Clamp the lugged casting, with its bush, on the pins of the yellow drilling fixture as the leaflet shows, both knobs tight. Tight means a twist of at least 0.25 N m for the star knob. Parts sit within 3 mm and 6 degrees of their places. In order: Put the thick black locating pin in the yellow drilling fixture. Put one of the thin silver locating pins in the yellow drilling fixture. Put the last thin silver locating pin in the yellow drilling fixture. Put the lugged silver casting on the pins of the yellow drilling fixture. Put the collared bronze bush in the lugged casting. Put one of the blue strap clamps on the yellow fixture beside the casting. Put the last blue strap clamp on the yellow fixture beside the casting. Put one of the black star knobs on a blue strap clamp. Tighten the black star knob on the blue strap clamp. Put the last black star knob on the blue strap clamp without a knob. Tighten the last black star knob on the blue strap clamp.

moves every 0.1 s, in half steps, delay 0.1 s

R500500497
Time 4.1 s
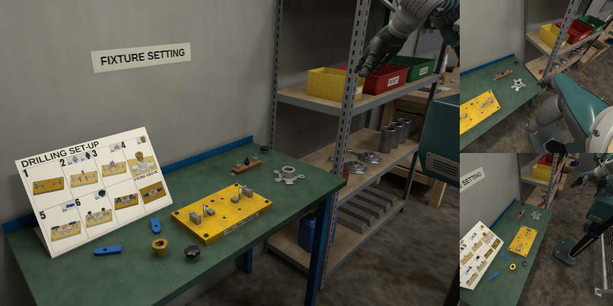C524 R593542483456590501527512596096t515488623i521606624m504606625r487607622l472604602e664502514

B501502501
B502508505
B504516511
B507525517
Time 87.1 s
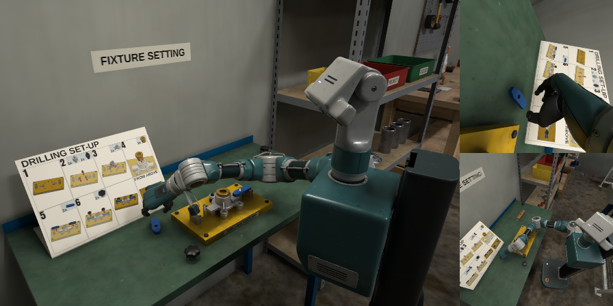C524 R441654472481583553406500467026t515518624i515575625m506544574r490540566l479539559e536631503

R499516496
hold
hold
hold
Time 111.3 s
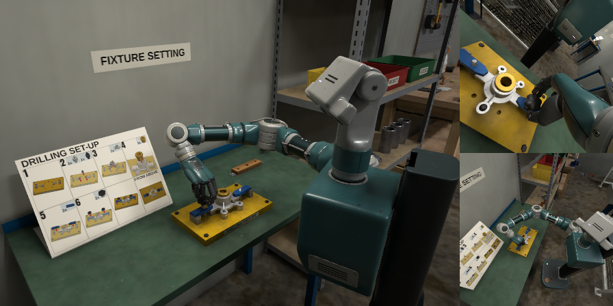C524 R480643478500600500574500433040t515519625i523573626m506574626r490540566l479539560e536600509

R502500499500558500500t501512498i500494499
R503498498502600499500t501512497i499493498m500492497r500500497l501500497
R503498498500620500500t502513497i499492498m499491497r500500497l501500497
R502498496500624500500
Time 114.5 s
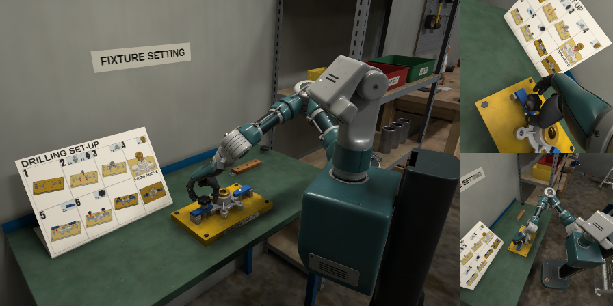C524 R480643477501600501403501523054t515512624i523581625m506582625r490541560l479540555e568571517

R500498500498426501500l500500502
R500498500497428502500l500500502
R502498499498430501500r500500501e507560517
R500500497498430501500e496582518
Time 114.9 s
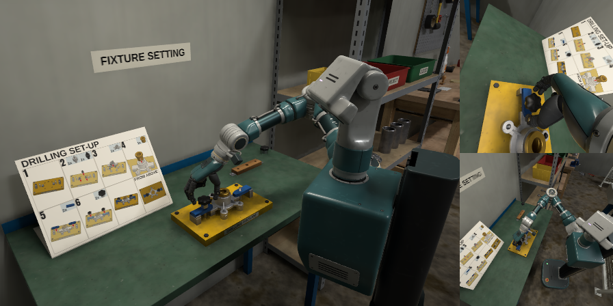C524 R481643477501600500405501469055t515511624i523582625m506582625r490540565l478539559e574576520

R502500499500420500500e478596514
R502500499500408500500e456598505
R502500499500398500500
R499500498498388501500
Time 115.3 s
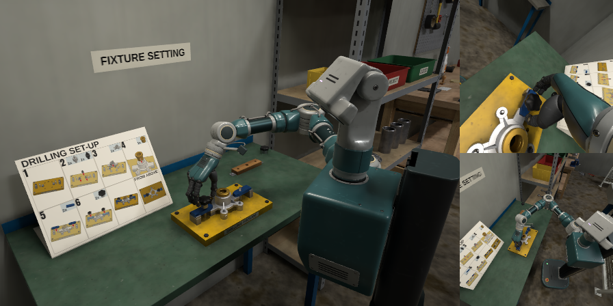C524 R481643477501600501437501423055t515511624i523582625m506582625r490540566l478539559e570594522

R498498497500380503500t500505500i500495500m500495500
R499500496501378502500
R499500498503378500500t500505500i500495500m500495500e394500454
R499500498503376500500t500504500i500495500m500495500
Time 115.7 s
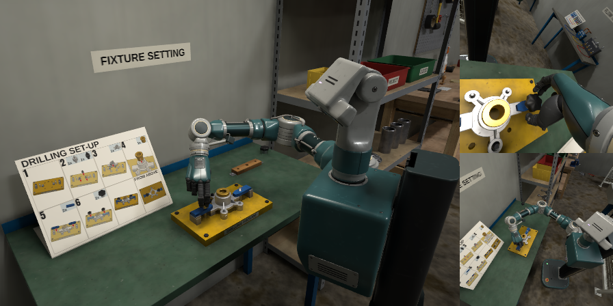C524 R480644477499600500515500401049t515515624i523578625m506578625r490540566l478539559e551601517

R499500498504398499500t500504500i500495500m500495500
R500500497504446499500t500504500i500495500m500495500
R500498500504484499500t500504500i501500500m500498500
R501498502t500504500m501500500
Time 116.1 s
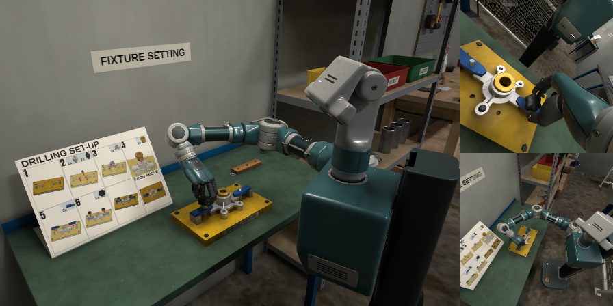C524 R480644477499600499574500432040t515519624i524574625m506573626r490540566l478539559e537600510

Ri500497500m500497499
R502500499502522499500t501509498i499493499m500493498r500501498l501500498
R502500499502568499500t502514497i498490498m500489497r500500497
R502498499502606499500m500490497l501500497
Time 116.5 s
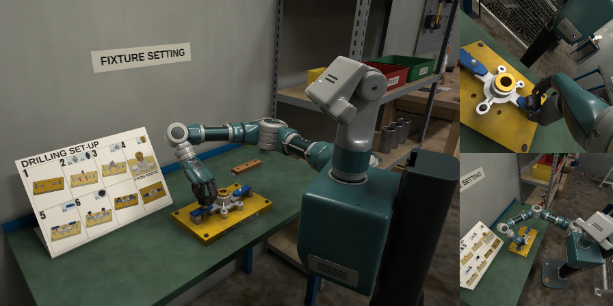C524 R480644477500600500571500429038t514521624i524574626m506573626r490540565l479539559e537600510

R503498498502622499500t503515497i499491498m500490497r500500497
R503498498500626500500r500500497l501500498
R502498499500626500500l500500498
R503498498500620500500r500500497l500500498
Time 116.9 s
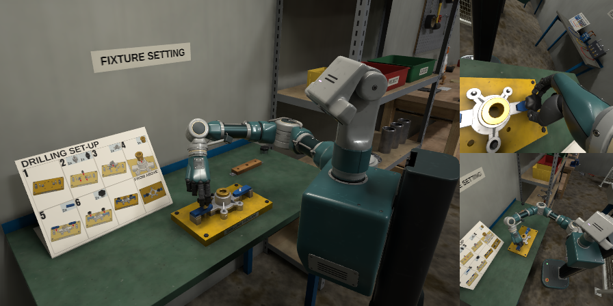C524 R480644477501600501498501400036t514521624i524573625m506573625r490540562l479539556e555603519

R502498496501610502500
R500498497501602502500t504515497r500501497l500501498
R500498497498592501500
R500498497498580501500e529416499
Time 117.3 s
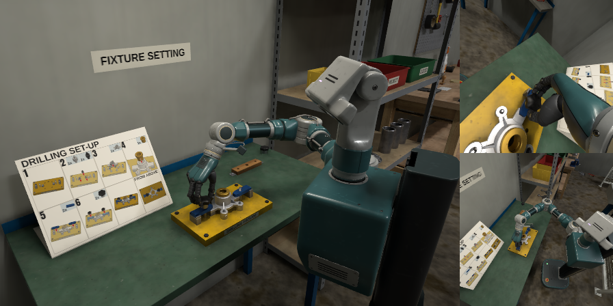C524 R480644477501600501427502432036t515521624i524573625m506573625r490540559l479540554e571601523

R502498496501574502500r499501498l500501498e511310474
R502498496503576500500
R503498498500584500500
R502498496498584501500r500502499l500501500e473452480
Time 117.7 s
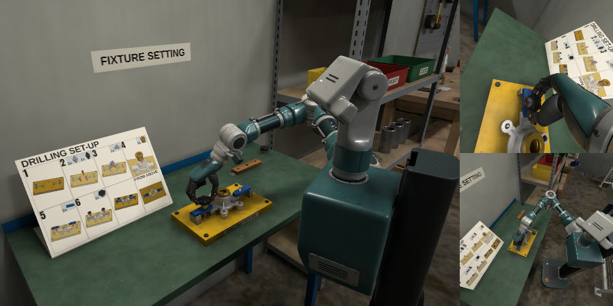C524 R480644477501600500403501477036t515520624i524572625m506572625r490541556l478541551e574578520

R501500494500582500500
R499500496502590499500
R498500494502602499500e415470466
R498500494501612502500
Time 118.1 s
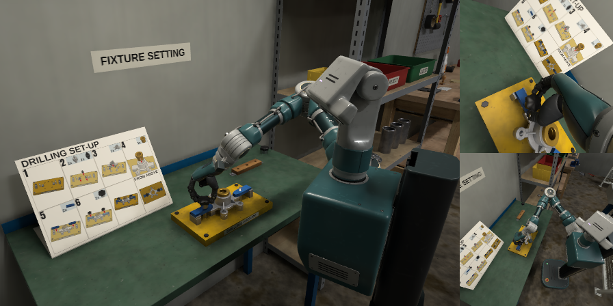C524 R480644477501600499408502538036t516521624i524572625m506572625r490543556l478542551e565571516

R496500495501620502500e391474443
R496500495502622499500
R496500495502618499500t503513497i499494499m500493498
R496498495502578499500t501505500i500498500m500497500e444502464
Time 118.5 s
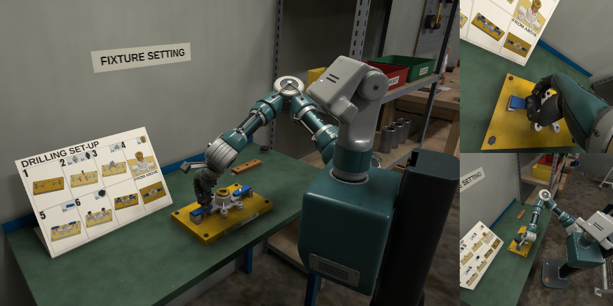C524 R480644477500600499466501594036t515520624i524572625m506572625r490543556l478542551e545566506

R496498495501524502500t501500500i500501500m500501500
R499500496501460502500t502499500i500501500
R499500496500412500500t502498500i500502500m500501500e560498538
R502498496500386500500t501497500i500502500m500501500
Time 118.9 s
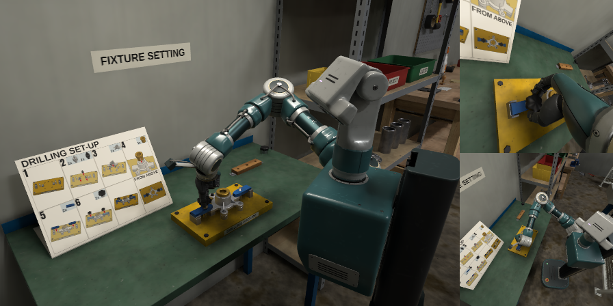C524 R480644477500600499488501599040t514519624i524574625m506574626r490543556l478542551e540566503

R505498496501380502500t500495500i500505500m500505500r500499501l500500501e604516557
R505498496501382502500t500494500i500507500m500508499r500498504l501498503
R503498498500386500500t500495500l501497504e602530544
R502498499498398501500m500503500r500498506l500499504e585518527
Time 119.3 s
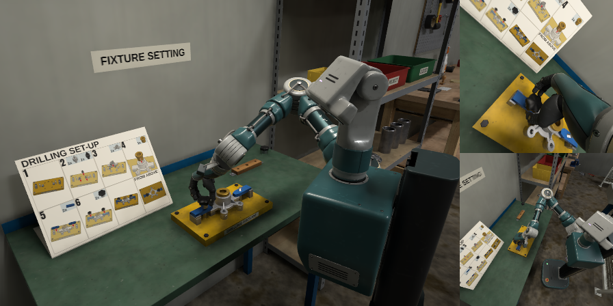C524 R480644476501600500418501558049t515515624i524578625m506579625r490542557l478542552e559569514

R500498500500414503500r500499504l500500502
R500496497500422503500l500500502e544512512
R502498499498426501500r500500502
R500498500498428501500r500500502l500500502e520544517
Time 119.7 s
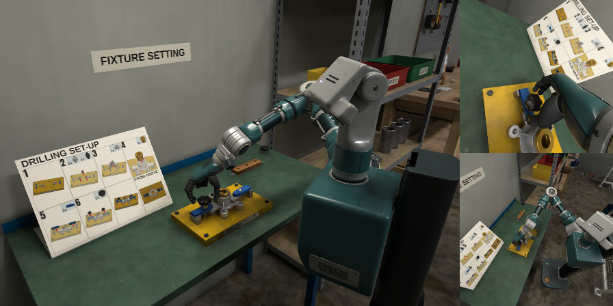C524 R481644476501600501400501495055t515512624i524581625m506582625r490540563l478540556e572572518

R502500499498430501500r500500502e509574523
R502500499498430501500r500500502l501500502e498588521
R502498499500420500500e481592514
R500500497500408500500r500500501e459592505
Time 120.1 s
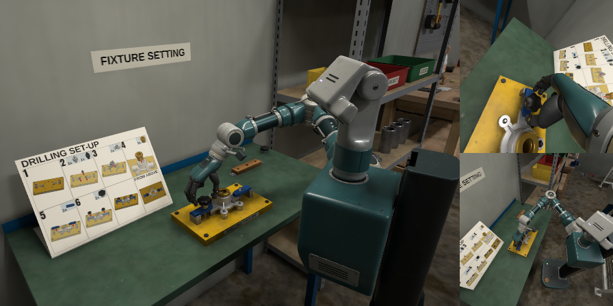C524 R481644477501600500415501447055t515512624i524581625m506582625r490540565l478540558e574584522

R500500497498398501500l500499501
R499500498500388503500
R499498498501380502500t500505500i500495500m500495500
R500500497503376500500
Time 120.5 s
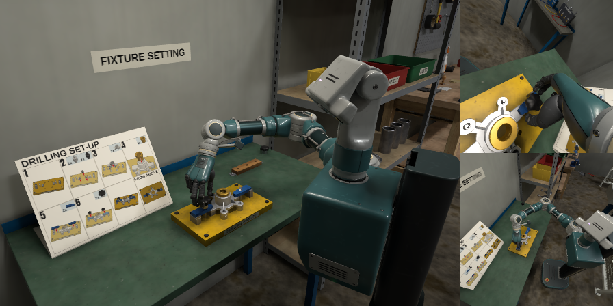C524 R481644478500600500471500404055t515512624i524581625m506582625r490540566l478539560e562598521

R498500497503376500500t500505500i500495500m500495500
R498500497503376500500t500504500i500495500m500495500
R499498498503400500500t500504500i500495500m500495500
R500498497503446498500t500504500i500495500m500495500
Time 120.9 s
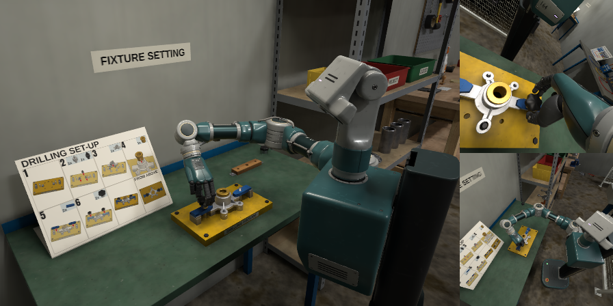C524 R480644478499600499556500417044t515517624i524576625m506576625r490540566l478539560e541601512

Rt500504500i499500500m501500500
Rt500501500i499499500m501499500
R500500500503500500500t501507499i499497500m500496499r500500499l501501499
R499500498503522500500t501512498i500493499m500492498r500500497l501500497e512488509
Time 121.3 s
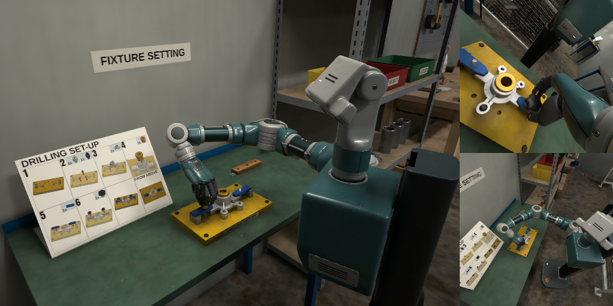C524 R480644478500600500574500433040t515520625i523574625m506575626r490540566l478539560e536601509

R500500497503568500500t501515497i500491498m499490497
R502498499500606500500t501515497i499490498m500489497r500500497l501500497e579498546
R503498498498622501500r500500497l501500497
R502498499500624500500t502515497
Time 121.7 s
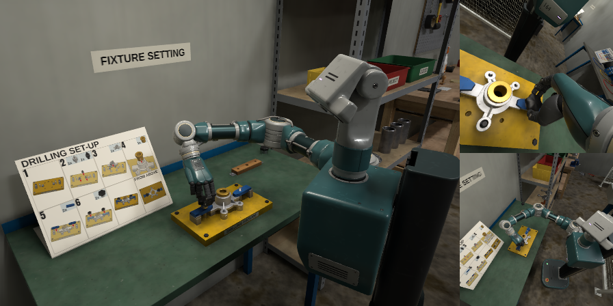C524 R480644478500600501541501409036t515522624i524572625m506574625r490540563l479539557e545600514

R500498497500624500500m499489497r500500497l500500498e606496536
R500498497500620500500r500500497l500500498
R500498497498610501500
R500498497498600501500r500501498l500501498e568474512
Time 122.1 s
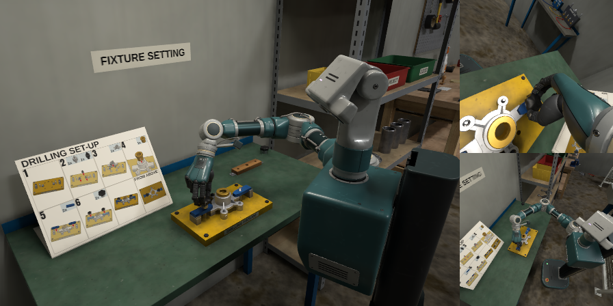C524 R481644477501600501466502406036t515521624i524572625m506573626r490540560l479539554e565599522

R500498497501592502500
R500498497501588502500
R500500497500586500500r499501499l500501499
R500500497500586500500e495470496
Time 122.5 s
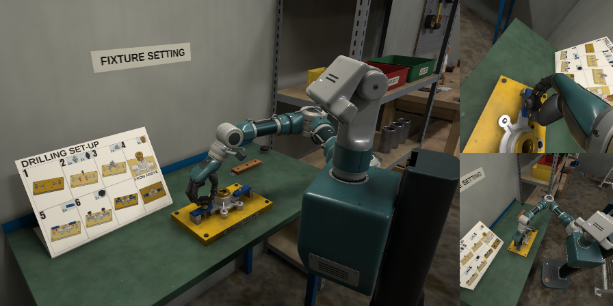C524 R481644477501600501409501458036t515521624i524572625m506573625r490541558l479540552e575593523

R499500496500586500500
R499500496500586500500t501514497i499493499m500491498r500501499l500501499
R499500496500596500500t501516496i499492498m500490497
R499500496502606499500r500502499e409482475
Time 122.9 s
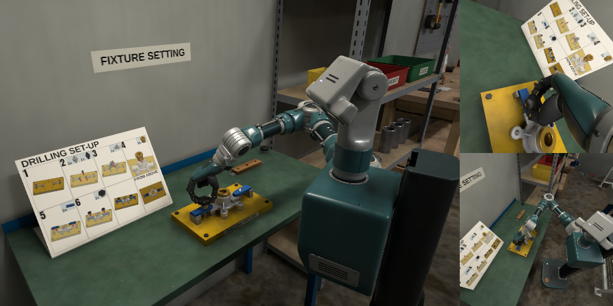C524 R480644477501600499402501518036t515521624i524572625m506573625r490541557l478541551e570589522

R496502495502614499500t501514497i499493498m500491497
R498500497502620499500t502516497i499492499e388484456
R499500496500622497500i499493499e391466443
R499500496500620497500t502514497i500494499m499492498e406428430
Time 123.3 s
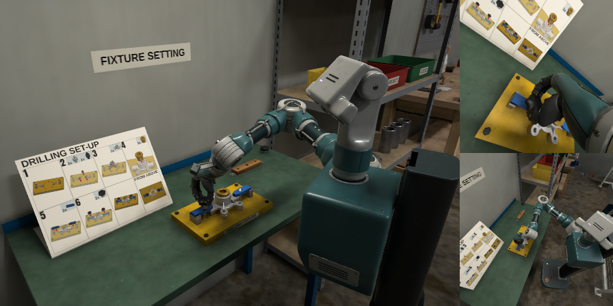C524 R480644477500600499445501583036t514520624i524571625m506572625r490543556l478542551e550585516

R499500496502582499500t501506499i500498499m500497499e440428442
R499498496502530499500t500499500i500500499m501500500e479452468
R499500496499466498500t501498500i500501500m501500500e521466502
R501500494499416498500t501498500i500502500m500501500
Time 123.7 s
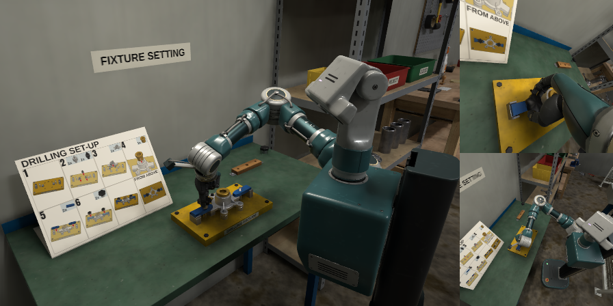C524 R479644477500600500499500600038t513520624i524572625m506574625r490543556l478542551e538573505

R504500495500388500500t501498500i500503500m500502500
R505500496500380500500t500496500i500504500m500504500
R503498498500382500500t500493500i500507500m500507499r500499502l500499501
R503498498498384501500i500507500r500498506l501498505e608530542
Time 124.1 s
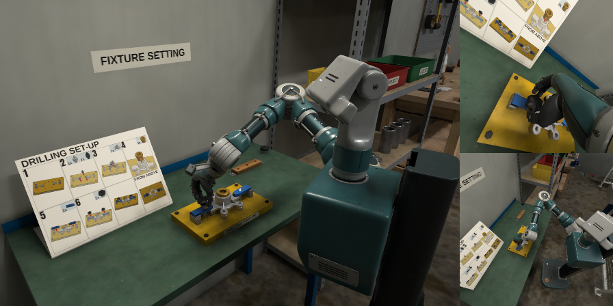C524 R480644476501600500434501575043t514517624i524575625m507576626r490543556l478542551e553573513

R503500498498394501500t501497500m500503500r500498504l500498504
R502498499498408501500r500499506l501499506
R502498499498418501500r500499505
R502498499498422501500r500499505l501500504
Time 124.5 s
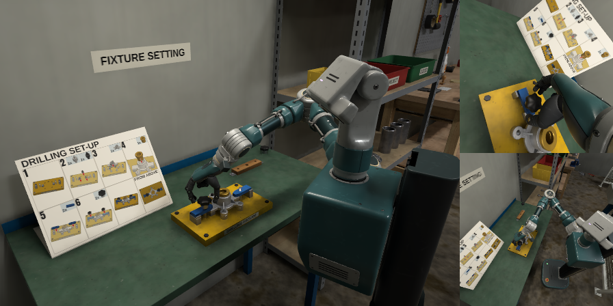C524 R480644476502600501400502509055t515512624i524582625m507582625r490541561l478540555e571578520

R502498499498426501500r500500502l500500502e514518505
R499498498498426501500r500500501e500536507
R499498498498424501500e491570512
R502500499498414501500e474592509
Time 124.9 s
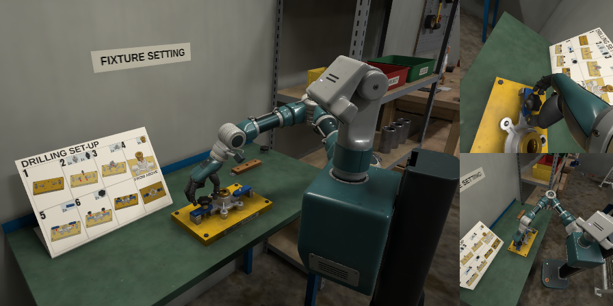C524 R481644477501600501410501455055t515512624i524582625m507582625r490540566l478539559e574583521

R503500500498406501500e453592500
R502500499500394500500
R499500498500384500500t500501500i500499500m500499500
R498498497501378502500t500505500i500495500m500495500
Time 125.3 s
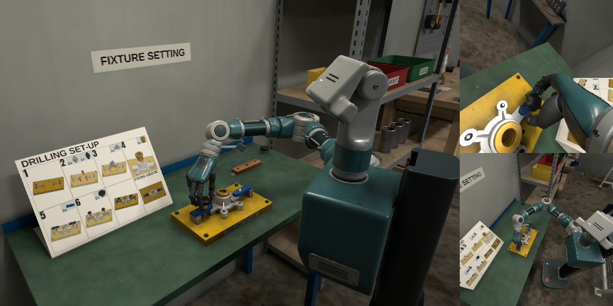C524 R481644478501600501457501409055t515512624i524582625m507582625r490540566l478539559e565600522

R498500497501378502500e393502460
R499500498503378500500t500505500i500495500m500495500
R499498498503378500500t500504500i500495500m500495500
R500498497504412499500t500504500m500495500
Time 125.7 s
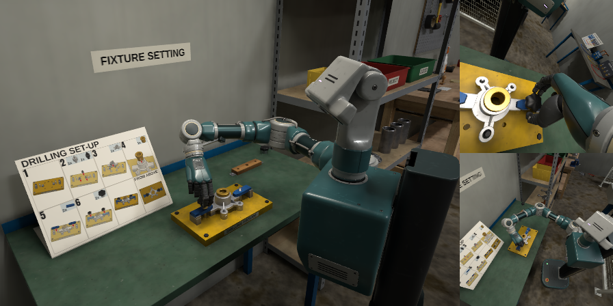C524 R480644478499600500542500409045t515516624i524577625m507577625r490540566l478539559e544602514

R500498497503460498500t500504500i500496500m500495500
Rt500504500i500501500m500499500
Rt500503499i499499500m500498499
R500500500t501508498i499496499m500495498r500500498l501500499
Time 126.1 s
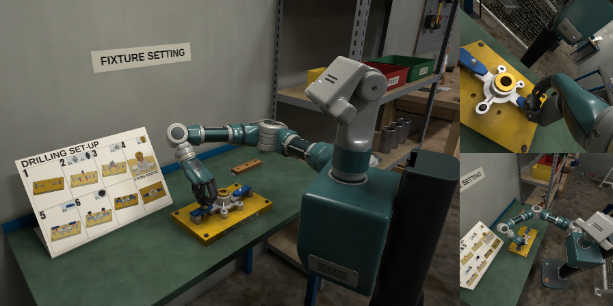C524 R480644477500600499574500433039t515519624i524574625m506573626r490540566l478539559e536601509

R502500499503534500500t502513497i499492499m500491497r500500497l501500497e521484515
R502500499503582500500t502514498e556484536
R502498499501614502500i499492499m499491498r500500497
R503498498500624500500r500500497l500500498
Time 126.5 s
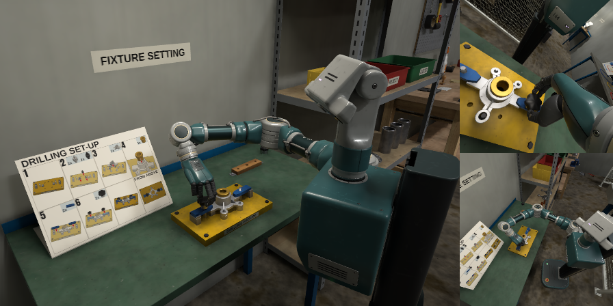C524 R480644477500600501554501416037t515521624i524573625m507573625r490540563l479540557e541599512

R503500498500626500500l500500498
R502500499500624500500r500500497l500501498
R500500497498616501500
R500500497498606501500r500501497l500501498
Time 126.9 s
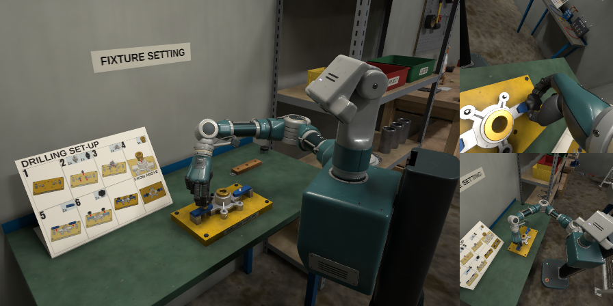C524 R481644477501600502469502405037t514521624i524573625m506573625r490540560l479540554e562600521

R502500496500598500500e559466509
R501500494500590500500
R501500494500586500500t502514497r500501498l500501498
R499500496500586500500
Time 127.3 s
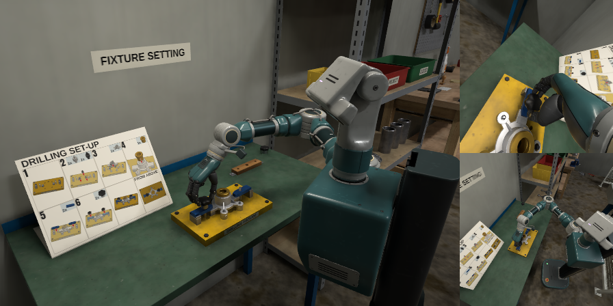C524 R481644477501600501415502448037t515521624i524573625m506573625r490541558l478541553e574595523

R499500496501586502500e490476497
R499500496501586502500r499502499
R498502494500588500500
R498502494500598500500e427482482
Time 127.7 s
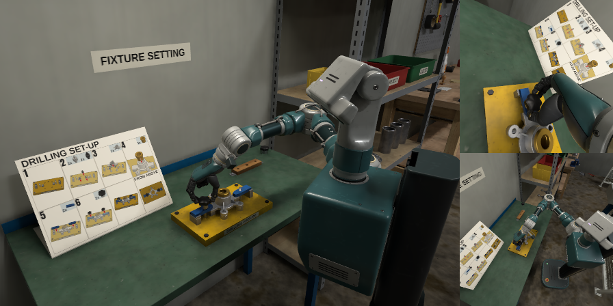C524 R480644477501600500400501507037t515521624i524573625m506572625r490542556l478542551e572591522

R498502494502608499500
R496502495502616499500e389482460
R496502495500622497500e386486453
R496502495500622497500e393456440
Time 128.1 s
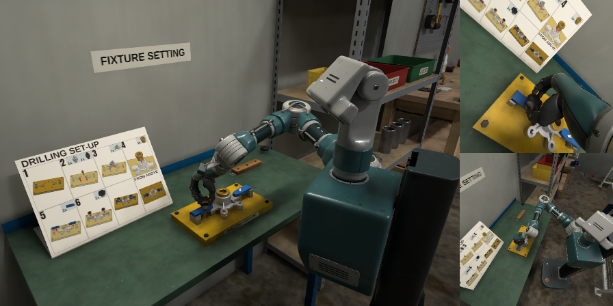C524 R480644477500600499433501574037t514520624i523572625m506572625r490543556l478542551e554587518

R496502495502610499500t502511498i500496499m500495499e412428431
R499500496502566499500t501503500i500499500m500498500e450438450
R499500496502512499500t501499500i500501500m501500500e491456477
R500500497500450500500t502498500i500501500m500500499e533466508
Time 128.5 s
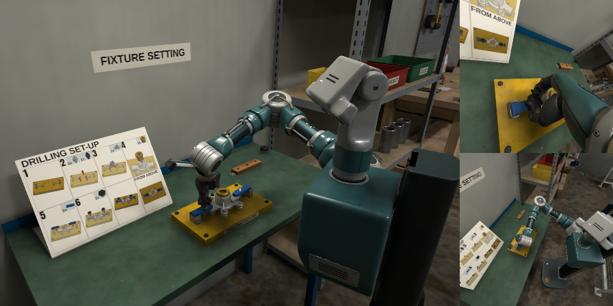C524 R480644477499600499498501600037t511521624i524573625m505573626r490543556l478542551e538576506

R501500494499406498500t502498500i500502500m500501500
R504498495499384498500t501497500i500503500m500501500
R505498496500380500500t501494500i500506500m500506500r500499502l500499501
R503498498501382502500t501494500i500506500m500508500r500498504l500498504
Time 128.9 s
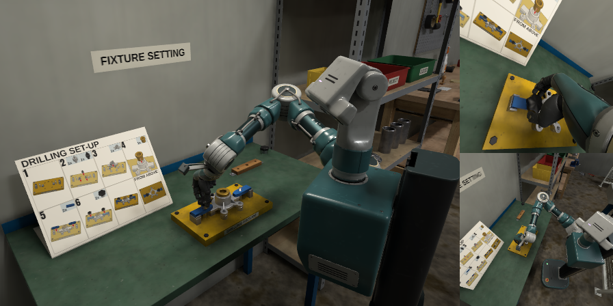C524 R479644476501600499446502584042t513518624i523575625m506575625r490543556l478542551e549573512

R503498498500386503500i500505500m500506500r501497505l501497504
R503498498500398503500t501498500m501502500r500499506l501499505e586522526
R502498499500412503500
R500498497498418501500r500500504l500500503
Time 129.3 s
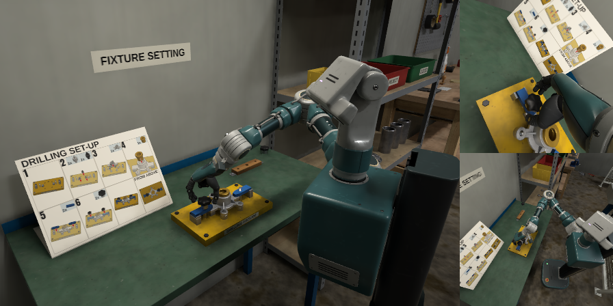C524 R480644477501600500402501520054t514512624i524581625m506582625r490540561l478539555e569579520

R500498500498422501500
R500496500498424501500r500500502l500500502
R499498498498424501500e497552510
R499498498498418501500r500500501l501500501e479578508
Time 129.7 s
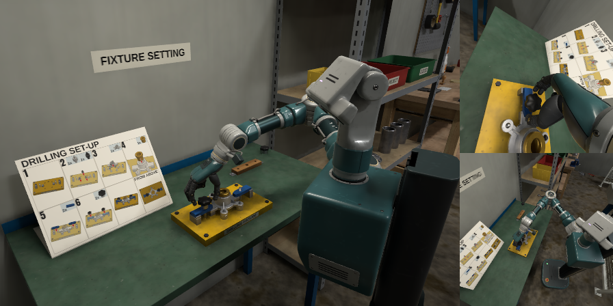C524 R481644477501600501407502464055t515512624i523581625m507582625r490540565l478539558e574583521

R502500499500410500500e464594504
R502500499500400500500e443582497
R502500499500390500500
R500500497500382503500t500504500i500497500m500496500
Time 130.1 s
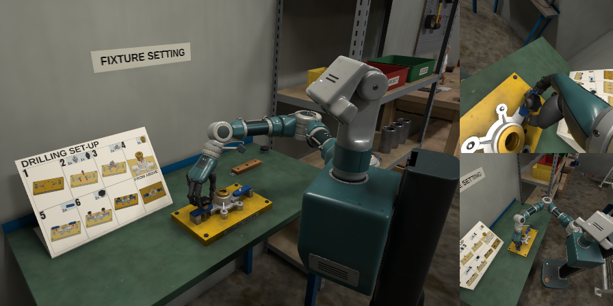C524 R481644477501600501447501415055t515512624i523581625m507582625r490540566l479539559e567599522

R498498497501378502500t500505500i500495500m500495500e397508464
R499500498503376500500t500505500m500495500
R499500498503376500500t500504500i500495500m500495500e396486450
R499500498502388499500t500504500i500496500m500495500
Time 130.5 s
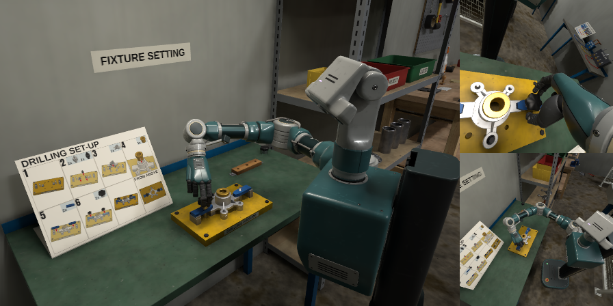C524 R480644478499600500530500405046t515516624i524577625m507577625r490540566l479539559e547603516

R499496498504432499500t500504500i500496500m500495500
R502498499504474499500t500504500i500501500m500500499
Rt500504500
R500500500t500502500i500499500m500497499
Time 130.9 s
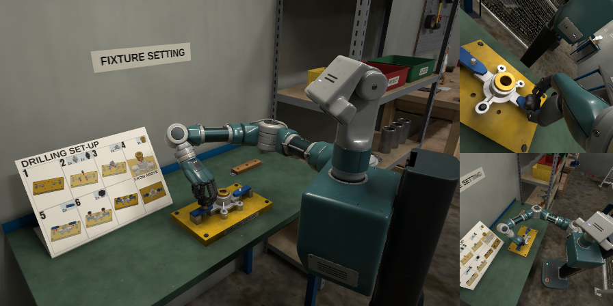C524 R480644477499600500574500433040t515519624i524575625m506574626r490540566l479539559e536601509

R499500498503512500500t501507499i500495500m500493499r500500498l500500499
R500500497502554499500t502512497i499492499m500489498r500500497l500500497
R502500499500598500500t502514497i499492499m499489497l501500497
R502500499500620500500t501514497i499492499m499489498r500500497
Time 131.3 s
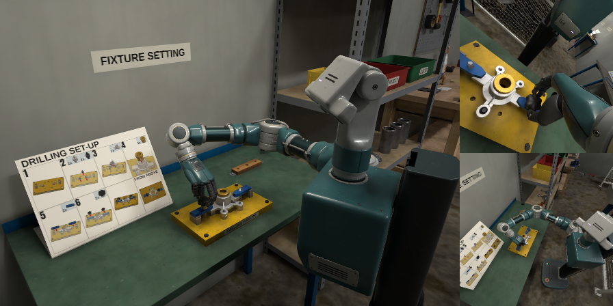C524 R480644478500600501564501423037t515521624i524573625m507574625r490540564l479539558e539602511

R503498498500624500500m499489497r500500497l501501498
R500498497500626500500l500500498
R500500497500624500500t501514497r500500497l500500498
R500500497500614500500l500500498
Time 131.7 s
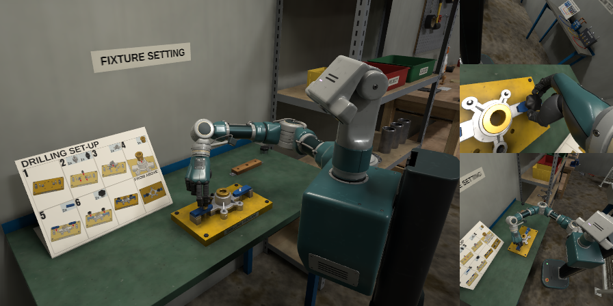C524 R481644477501600501482501402036t515522624i524573626m506574625r490540561l479540555e558604520

R500498497501604502500r500501497l500501498
R499498498500594503500
R500500497500582503500
R500500497500576500500t500515497m500490498r499501498l500501499
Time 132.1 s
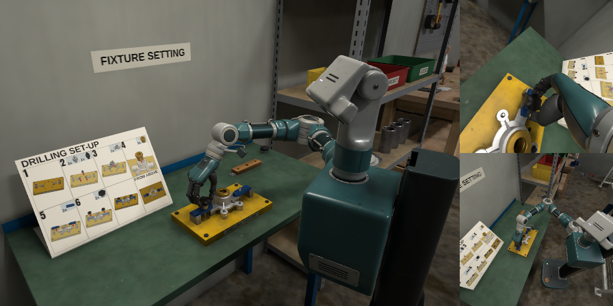C524 R480644477501600501419501441036t516521624i524572626m506573625r490541558l479540553e573602523

R499500498500574500500t499514497i499494498m500491498e508416497
R500500497500574500500t499511498i499496499m500492498l500501499e490300470
R500500497500578500500r500502499l500501499
R500500500500590500500t502513498m500493499
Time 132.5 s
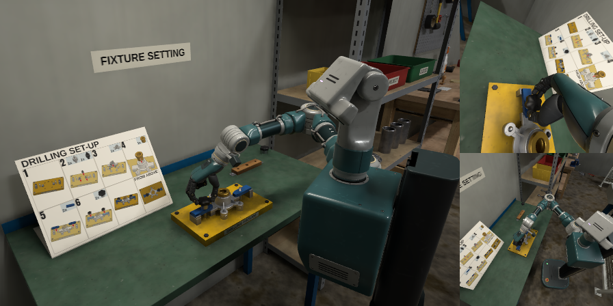C524 R480644476501600500401501486037t514520624i523571625m506573625r490542556l478541552e574586522

R500500500500600500500t502514497m500492498e439448471
R499502498500606500500m500493498
R498502497502614499500t501515497i500495499m500492498e395472456
R498500497500620500500t501516497m500491498
